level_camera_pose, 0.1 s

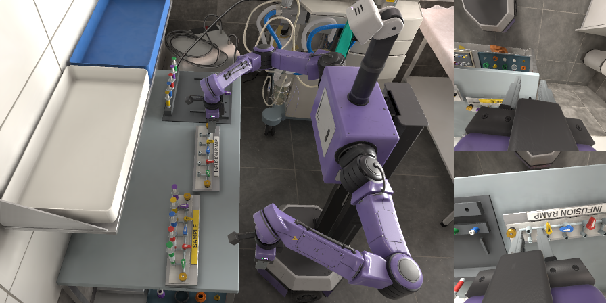R -20 1077 1001, -1 100 0, 8 0 -100, 28. L 137 998 423, 0 100 0, -12 0 -99, 38. Camera 1159, 3 78 63, 100 -4 0
R495769500499600500508500400028 L534750356500600500488500401038

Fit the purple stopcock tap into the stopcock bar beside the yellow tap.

R499770517500600500505500400028 L534749356500600500488500401038
